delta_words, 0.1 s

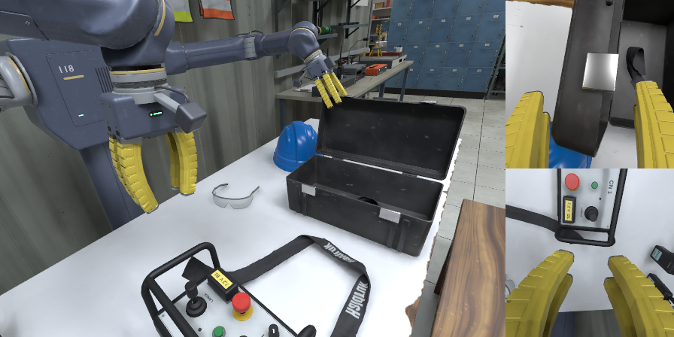R -149 205 328, -4 100 -4, -72 -5 -70, 39. L 276 228 886, 48 84 -27, -43 -5 -90, 96. Camera 536, -4 46 89, 100 8 0

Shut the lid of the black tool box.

R right 0 close 1 L left 13 up 7 near 16 tipaway 6 tipright 5 close 1
